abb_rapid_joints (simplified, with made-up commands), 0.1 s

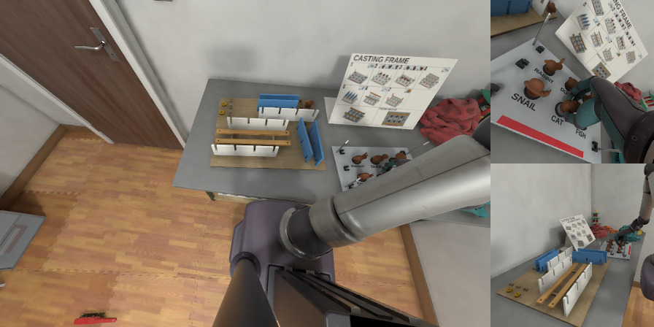R joints 59 32 -14 109 73 50 -134, 335 -377 56, 12 -10 -99, 99 11 11, 23, tips 15 27 124, 24 65 125, 6 65 125, -10 43 56, -22 42 51. Torso joints 606. Base. Camera 3 161 671, 44 6 -90, 14 -99 0
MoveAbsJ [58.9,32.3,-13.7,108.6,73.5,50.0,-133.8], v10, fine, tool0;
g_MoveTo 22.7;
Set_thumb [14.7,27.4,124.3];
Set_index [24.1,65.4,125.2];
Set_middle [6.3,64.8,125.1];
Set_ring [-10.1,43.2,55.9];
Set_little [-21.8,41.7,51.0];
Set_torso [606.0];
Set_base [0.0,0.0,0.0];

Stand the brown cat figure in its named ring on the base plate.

MoveAbsJ [59.0,32.6,-13.6,108.8,73.8,49.9,-134.3], v20, fine, tool0;
g_MoveTo 7.8;
Set_thumb [15.6,41.8,120.4];
Set_index [22.5,59.8,123.3];
Set_middle [5.9,56.4,122.0];
Set_ring [-10.0,42.8,55.8];
Set_little [-21.1,40.8,51.6];
Set_base [0.0,-0.1,0.0];
